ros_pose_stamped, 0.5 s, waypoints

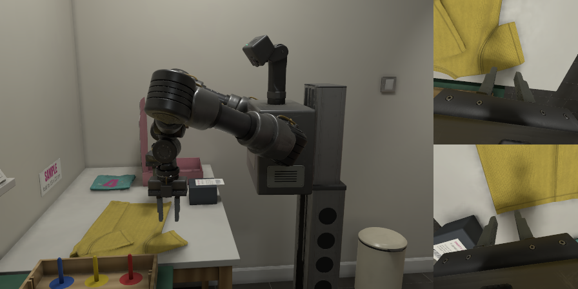R 467 -87 95, 0 0 -100, 100 -1 0, 36. L 403 235 95, 0 0 -100, -100 1 0, 36. Base. Camera 271 1254 534, -1 -98 -21, -100 1 0
right_pose: {position: {x: 0.4669, y: -0.0866, z: 0.0954}, orientation: {x: 0.711, y: 0.703, z: 0.000, w: 0.000}}
right_gripper: {position: 0.0358}
left_pose: {position: {x: 0.4029, y: 0.2347, z: 0.0955}, orientation: {x: -0.704, y: 0.710, z: -0.002, w: 0.001}}
left_gripper: {position: 0.0361}
base: {forward: 0.0000, left: 0.0000, turn_left: 0.000}

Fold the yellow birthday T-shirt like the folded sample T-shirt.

right_pose: {position: {x: 0.4583, y: -0.0891, z: 0.0342}, orientation: {x: 0.711, y: 0.703, z: 0.000, w: 0.000}}
left_pose: {position: {x: 0.3705, y: 0.2227, z: 0.0345}, orientation: {x: -0.704, y: 0.711, z: -0.002, w: 0.000}}
base: {forward: 0.0000, left: 0.0000, turn_left: -0.001}
